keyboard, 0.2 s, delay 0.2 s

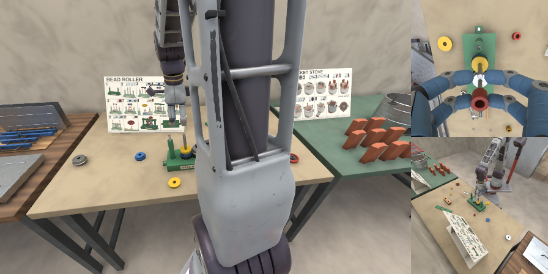R -100 321 517, 0 100 0, -14 0 99, 12, tips 19 -14 131, 18 14 130, -18 17 131, -18 -17 131. Head -56 37. Camera 530, 0 60 80, 100 0 0

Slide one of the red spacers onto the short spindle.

> a1 f22 x1 ring 0 1 -1
